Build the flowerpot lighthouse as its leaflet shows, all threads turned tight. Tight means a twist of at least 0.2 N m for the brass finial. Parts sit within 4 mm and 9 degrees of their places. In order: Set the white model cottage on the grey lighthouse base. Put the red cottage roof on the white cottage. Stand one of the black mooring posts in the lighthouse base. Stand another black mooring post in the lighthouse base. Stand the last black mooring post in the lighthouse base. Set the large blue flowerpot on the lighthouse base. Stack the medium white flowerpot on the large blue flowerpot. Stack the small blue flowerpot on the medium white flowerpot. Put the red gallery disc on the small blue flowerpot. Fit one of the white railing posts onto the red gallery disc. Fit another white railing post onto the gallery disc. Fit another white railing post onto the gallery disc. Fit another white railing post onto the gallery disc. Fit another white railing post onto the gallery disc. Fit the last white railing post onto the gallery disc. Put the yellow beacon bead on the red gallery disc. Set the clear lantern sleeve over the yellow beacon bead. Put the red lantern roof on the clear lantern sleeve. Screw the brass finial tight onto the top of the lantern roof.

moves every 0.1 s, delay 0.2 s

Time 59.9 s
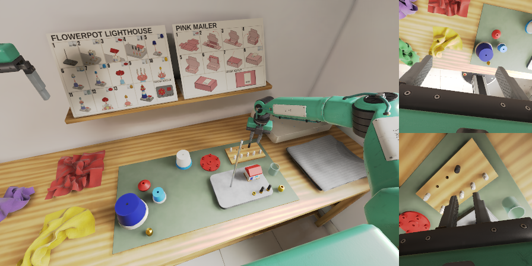C544 R572664410499600499597501475026e613567337 L387562346500600500596500526110e358522258 E485544

R500517505
R501512501
R501506499
hold
hold
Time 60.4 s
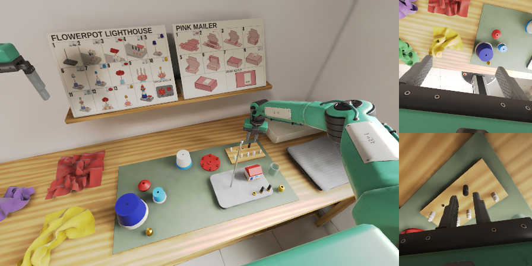C544 R572673418499600500597501475026e603574340 L387562346500600500596500526110e358522258 E485544

R500499499
hold
R500501499
R500508499
R500517498
R500521498
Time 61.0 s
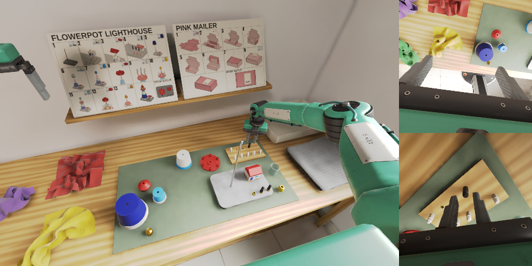C544 R572674418499600500597501475026e603575340 L387562346500600500596500526110e358522258 E485544

R500519499
R499512499
R500504499
hold
hold
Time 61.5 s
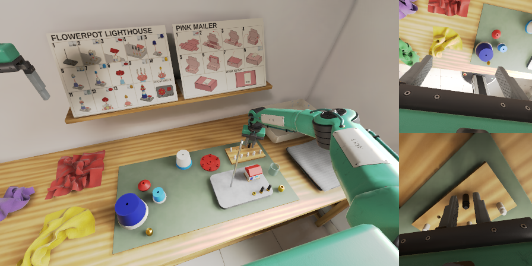C544 R572683418499600500597501475026e599581341 L387562346500600500596500526110e358522258 E485544

R500499498500500500474
hold
R500499499
hold
hold
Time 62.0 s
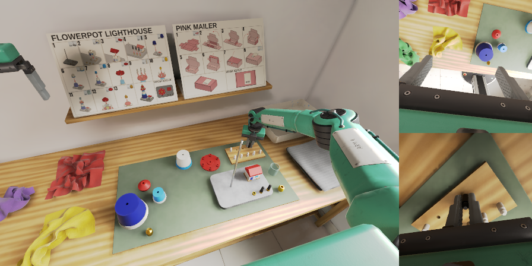C544 R572684418499600500597501475011e598581341 L387562346500600500596500526110e358522258 E485544

hold
R500487499
R500474497
R499463489
R497460478
R494460464
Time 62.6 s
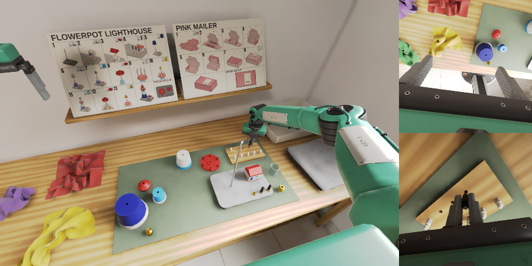C544 R572677417499600500597501475011e601578340 L387562346500600500596500526110e358522258 E485544

R492463450
R491468441
R491474437e534479477
R492481434e530483477
R492488433
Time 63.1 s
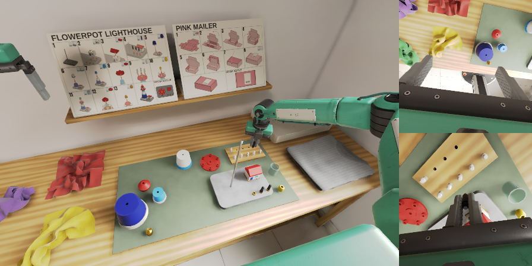C544 R568658395499600501597501475011e621562332 L387562346500600500596500526110e358522258 E485544

R492496434
R493505436
R495512443
R496519452
R497526463e501508499
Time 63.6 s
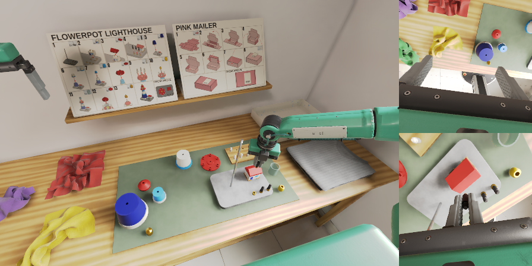C544 R564656359499600501597501475011e637559318 L387562347500600500596500526110e358522259 E485544

R498531472e494511505
R498532483e492512508
R499531490e491512509
R500520496
R500508498
